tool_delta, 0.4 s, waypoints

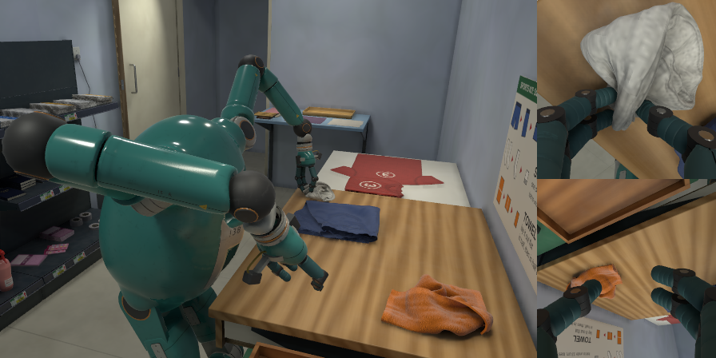R 70 413 667, 39 81 44, -74 -1 67, 46, tips 0 -32 146, 12 31 147, -12 31 146. L 170 585 1586, 13 98 -18, 56 -22 -80, 16, tips 0 17 146, 12 -17 147, -12 -17 147. Base. Camera 1476, 1 33 94, 100 -3 0

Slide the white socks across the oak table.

R500500500500500500501t500500500i500500500m500499500 L500505500500500500484t500492500i500509500m500508500 B500500500
